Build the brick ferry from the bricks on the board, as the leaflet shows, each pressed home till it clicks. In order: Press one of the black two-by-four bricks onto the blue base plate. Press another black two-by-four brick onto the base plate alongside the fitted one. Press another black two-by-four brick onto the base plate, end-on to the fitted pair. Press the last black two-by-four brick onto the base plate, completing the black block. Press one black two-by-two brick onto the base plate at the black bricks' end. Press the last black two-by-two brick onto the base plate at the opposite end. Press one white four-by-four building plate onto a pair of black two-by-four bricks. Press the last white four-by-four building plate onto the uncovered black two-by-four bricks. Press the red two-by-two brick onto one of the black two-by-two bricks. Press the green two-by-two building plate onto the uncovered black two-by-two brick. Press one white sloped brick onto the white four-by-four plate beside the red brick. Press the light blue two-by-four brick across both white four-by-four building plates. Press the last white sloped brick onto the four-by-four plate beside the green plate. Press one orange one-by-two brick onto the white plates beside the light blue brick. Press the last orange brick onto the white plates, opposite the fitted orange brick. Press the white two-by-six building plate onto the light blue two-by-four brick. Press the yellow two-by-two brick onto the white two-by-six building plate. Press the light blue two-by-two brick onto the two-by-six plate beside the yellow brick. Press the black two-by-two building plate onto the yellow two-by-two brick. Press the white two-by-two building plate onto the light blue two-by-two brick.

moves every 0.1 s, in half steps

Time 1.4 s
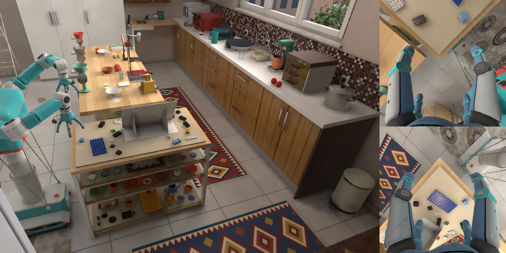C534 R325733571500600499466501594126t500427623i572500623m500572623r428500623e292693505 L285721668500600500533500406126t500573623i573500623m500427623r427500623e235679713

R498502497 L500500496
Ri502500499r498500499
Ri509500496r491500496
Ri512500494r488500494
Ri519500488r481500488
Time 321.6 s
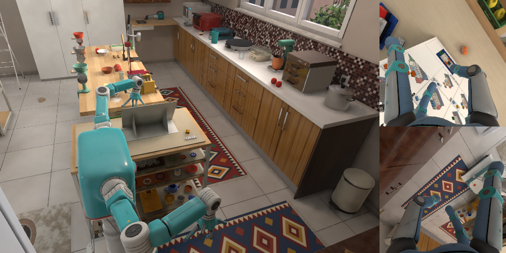C534 R527745408500600499457501590018t500485623i595500610m500516623r404500608e468701368 L402755682483598486457506590042t500528623i592500612m500472623r405500610e362705637

hold
hold
hold
hold
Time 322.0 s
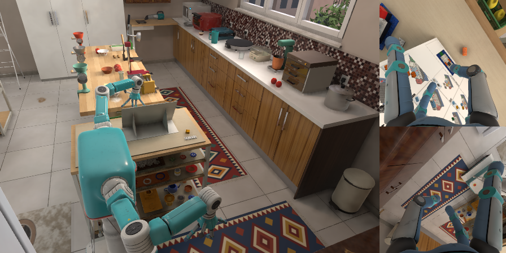C534 R528745408500600499457501590018t500485623i595500610m500516623r404500608e468700369 L401754682483598486457506590042t500528623i592500612m500472623r405500610e361704637

hold
R503502498 L495500496500494500500 B500500500
L481496495500486500500
L471496498500476500500e503460485
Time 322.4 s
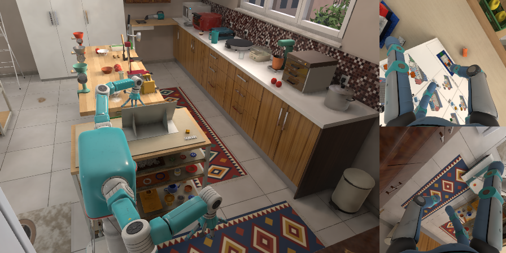C534 R528745408500600499457501590018t500485623i595500610m500516623r404500608e468700369 L400755682484597484452506588042t500528623i592500612m500472623r405500610e361700635

L466498501499468498500e503458482
L461496504502466499500e501470486
L463500508502466499500
L469512511499466498500
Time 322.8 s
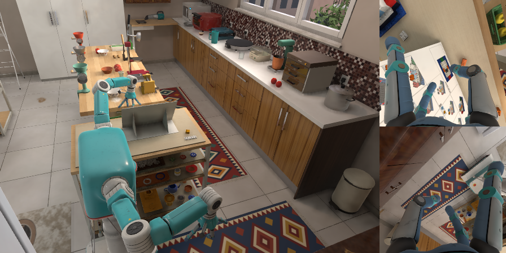C534 R528745408500600499456501590018t500485623i595500610m500516623r404500608e468700369 L392755684489598481432507573042t500528623i592500612m500472623r405500610e362691631

L479528515499466498500
L489556518500468500500
L499578522500468500500
L506590526500466500500
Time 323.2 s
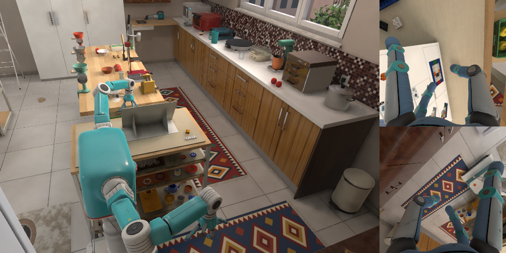C534 R528745408500600499456501590018t500485623i595500610m500516623r404500608e468700369 L390766689496598479416508554042t500528623i592500612m500472623r405500610e361701635

L514588529500466500500
L525576527502466499500
L529558522502468499500
L523538516500474500500
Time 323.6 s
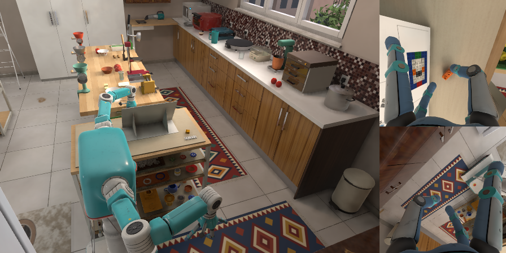C534 R528745408500600499456501590018t500485623i595500610m500516623r404500608e468700369 L394782696502598478405509531042t500528623i592500612m500472623r405500610e364721641

L516522507500484500500
L507508500
L502500496502498499500
hold
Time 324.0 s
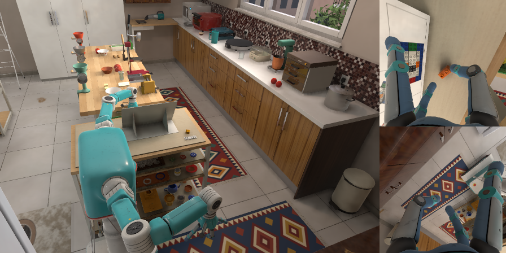C534 R528745408500600499456501590018t500485623i595500610m500516623r404500608e468700369 L396785698504598478403509524042t500528623i592500612m500472623r405500610e367725641

hold
hold
hold
L501500495
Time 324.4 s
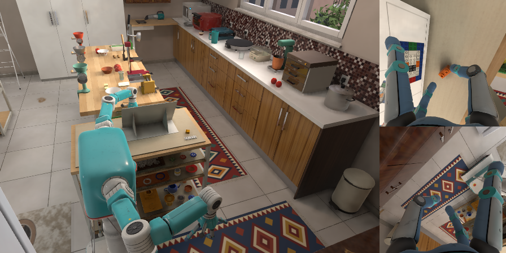C534 R528745408500600499456501590018t500485623i595500610m500516623r404500608e468700369 L396785698504598478403510524042t500528623i592500612m500472623r405500610e366725641

L506500494
hold
hold
hold
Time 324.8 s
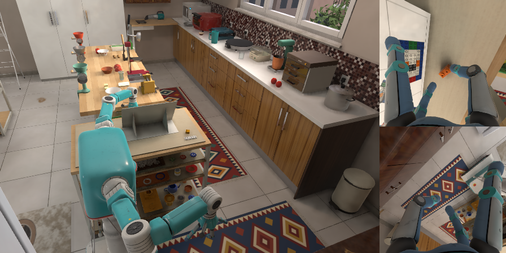C534 R528745408500600499456501590018t500485623i595500610m500516623r404500608e468700369 L397785698504598478403510524042t500528623i592500612m500472623r405500610e367725642

L503504494
L506508494
L508516493499500503500
L509522495
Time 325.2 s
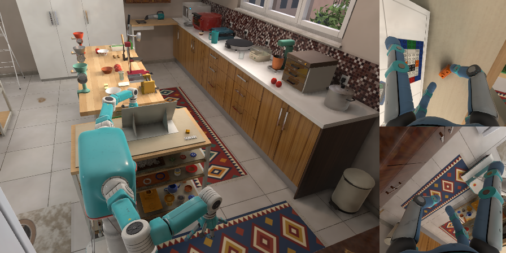C534 R528745408500600499456501590018t500485623i595500610m500516623r404500608e468700369 L398787698504598478403509524042t500528623i592500612m500472623r405500610e368727642

L507524496
L504524495
L503520494
L500516493
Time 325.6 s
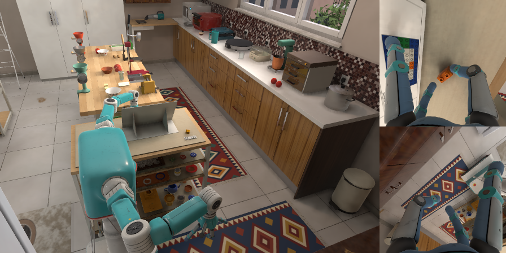C534 R528745408500600499456501590018t500485623i595500610m500516623r404500608e468700369 L399792698503597478403509524042t500528623i592500612m500472623r405500610e370730642

L500510493
L501504495
L501500495
hold
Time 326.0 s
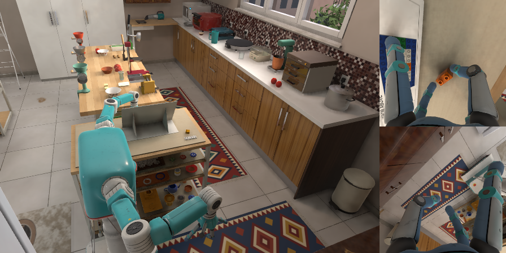C534 R528745408500600499456501590018t500485623i595500610m500516623r404500608e468700369 L398794698503597478403509524042t500528623i592500612m500472623r405500610e370731642

Lt500496500m500505500r499500499
L501498495t500491500m500509500
Lt500493498i503500497m500511497
Lt500497500i504500496m500504500
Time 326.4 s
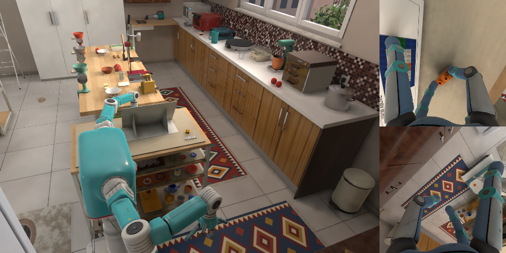C534 R528745408500600499456501590018t500485623i595500610m500516623r404500608e468700369 L398794698503598478403509524029t500521623i592500612m500479623r406500610e370731642

Lt500496499m500506498
Lt500486494i502500498m500518491r501500500
Lt500478488i499500500m500530482r503500502
Lt500476486i497500502m500533478r505500504
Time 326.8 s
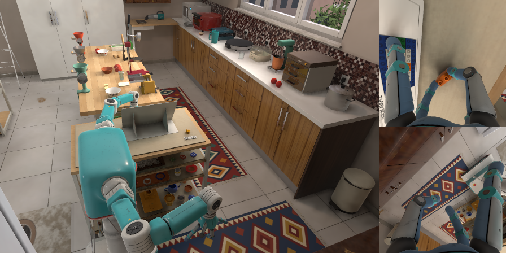C534 R528745408500600499456501590018t500485623i595500610m500516623r404500608e468700369 L398794698503597478403509524026t500520623i591500613m500480623r409500613e370731642

Li496500503r504500503
Lr503500502
Li499500501r503500502
L500500493498500501500
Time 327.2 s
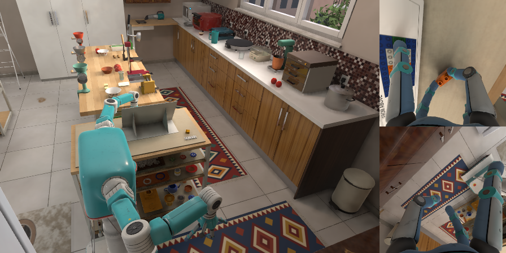C534 R528745408500600499456501590018t500485623i595500610m500516623r404500608e468700369 L398794698504598478403509524025t500519622i585500618m500481622r414500617e370731642

L500500493
hold
L500500493
L500494493
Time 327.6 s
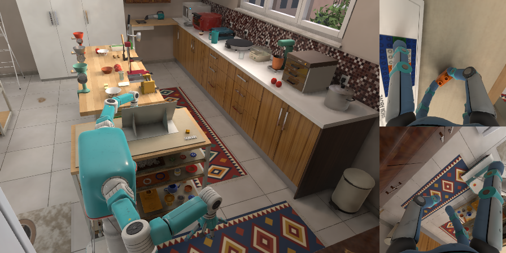C534 R528745408500600499456501590018t500485623i595500610m500516623r404500608e468700369 L398794698503597478403509524025t500519622i585500617m500481622r415500617e370731642

L500488493
L501474490500506500500
L504462486500512500500
L505448476500520500500
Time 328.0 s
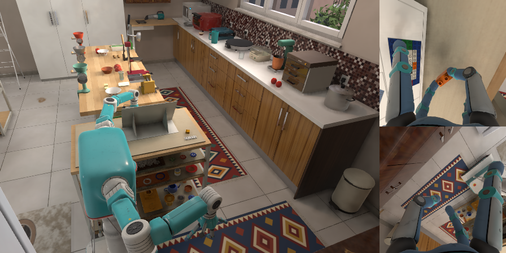C534 R528745408500600499456501590018t500485623i595500610m500516623r404500608e468700369 L398789697502597477404509528025t500519622i585500617m500481622r417500619e369728642

L507436468501526502500
L508432463501530502500
L509432460500530500500
L507432461500530500500
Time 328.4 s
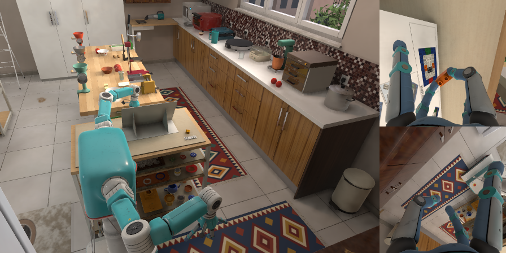C534 R528745408500600499456501590018t500485623i595500610m500516623r404500608e468700369 L400775690496597478412508548025t500519622i585500617m500481622r417500619e363716640

L508436465500528500500
L506452474500522500500
L504470484500514500500
L502486492
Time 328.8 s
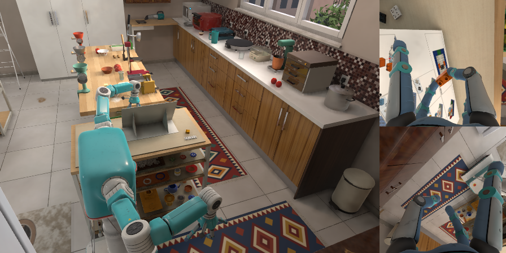C534 R528745408500600499456501590018t500485623i595500610m500516623r404500608e468700369 L400765685493598479422507562025t500519622i585500617m500481622r417500619e361706637

hold
hold
hold
hold
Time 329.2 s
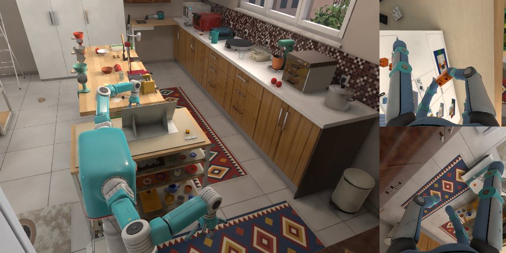C534 R528745408500600499456501590018t500485623i595500610m500516623r404500608e468700369 L400765685493597479422507562025t500519622i585500617m500481622r417500619e361706637

B499500501
B492500508
B478500522
L491498496 B464499538
